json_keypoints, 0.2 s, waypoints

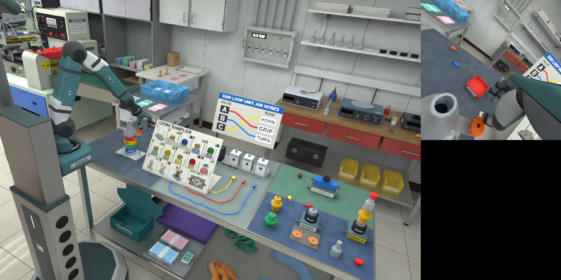R 505 -98 1036, 0 0 -100, 97 -25 0, 31, tips 11 29 123, 24 75 126, 6 75 125. Base. Camera -630 -1124 1786, 79 40 -47, 50 -86 9
{"arm": {"points": [504.1, -98.0, 1155.8, 480.1, -91.7, 1035.7, 529.0, -104.3, 1035.9], "thumb": [11.1, 29.2, 122.5], "index": [24.0, 74.6, 125.8], "middle": [6.2, 74.9, 125.4]}, "base": [0.0, 0.0, 0.000]}

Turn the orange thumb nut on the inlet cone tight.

{"arm": {"points": [496.3, -101.6, 1153.7, 466.1, -93.6, 1033.5, 527.5, -109.9, 1033.8], "thumb": [11.1, 15.6, 124.5], "middle": [6.2, 75.7, 125.4]}}
